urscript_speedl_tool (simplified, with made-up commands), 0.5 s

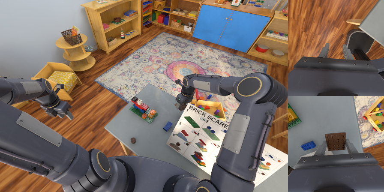R 253 681 465, 0 100 0, 82 0 57, 63. L -415 581 321, 0 100 0, 98 0 -19, 45. Base. Camera 768, 0 78 62, 100 0 0

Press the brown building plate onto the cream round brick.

right: speedl(in_tool([0.176, -0.147, -0.052, 0.00, 0.00, -0.30]), a=5)
right: rq_move(142)
left: speedl(in_tool([0.000, -0.001, 0.000, 0.00, 0.00, 0.00]), a=5)
left: rq_move(152)
set_base([0.000, 0.000, 0.000])
